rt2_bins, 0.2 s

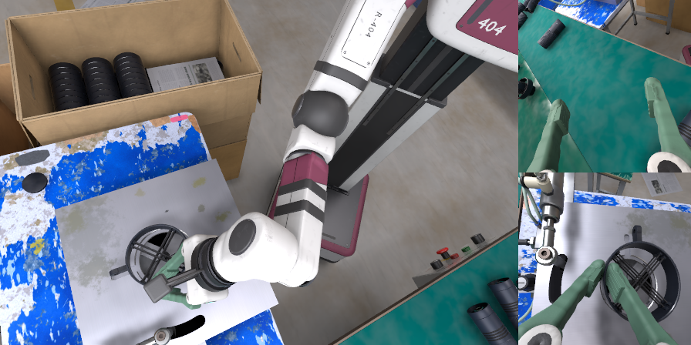R 582 -364 221, 33 -52 -79, -86 -51 -2, 2. L 525 312 186, 27 -74 -62, -96 -16 -22, 100. Camera 604 -285 749, -45 -1 -89, -32 93 15

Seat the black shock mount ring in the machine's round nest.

0 126 128 128 128 128 129 254 128 128 128 128 128 128 0
